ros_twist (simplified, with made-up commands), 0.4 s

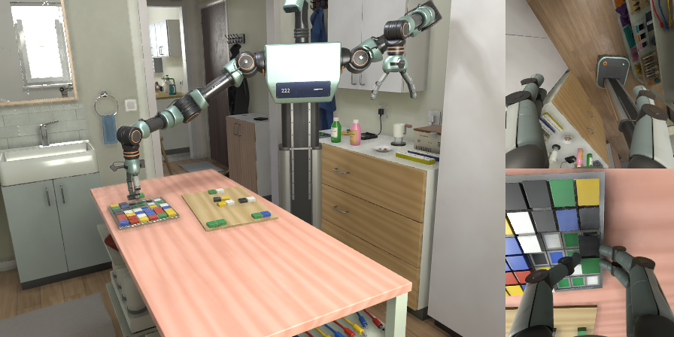R 396 -676 52, -5 -3 -100, -87 -49 6, 25, tips 0 -21 145, 12 21 147, -12 21 147. L 317 327 391, -1 0 -100, 0 -100 0, 126, tips 0 75 145, 12 -74 147, -12 -74 147. Base. Camera 1963 -128 564, -96 -5 -26, -4 100 -4

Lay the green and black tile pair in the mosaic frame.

right_twist: {linear: {x: -0.003, y: -0.001, z: -0.012}, angular: {x: 0.00, y: 0.00, z: 0.00}}
right_gripper: {position: 0.011}
right_thumb: {thumb_x: 0.000, thumb_y: 0.000, thumb_z: 0.000}
right_index: {index_x: 0.000, index_y: 0.000, index_z: 0.000}
right_middle: {middle_x: 0.000, middle_y: 0.000, middle_z: 0.000}
left_twist: {linear: {x: -0.004, y: -0.002, z: 0.002}, angular: {x: 0.00, y: 0.00, z: 0.00}}
left_gripper: {position: 0.126}
left_thumb: {thumb_x: 0.000, thumb_y: 0.000, thumb_z: 0.000}
left_index: {index_x: 0.000, index_y: 0.000, index_z: 0.000}
left_middle: {middle_x: 0.000, middle_y: 0.000, middle_z: 0.000}
cmd_vel: {linear: {x: 0.000, y: 0.000}, angular: {z: 0.000}}
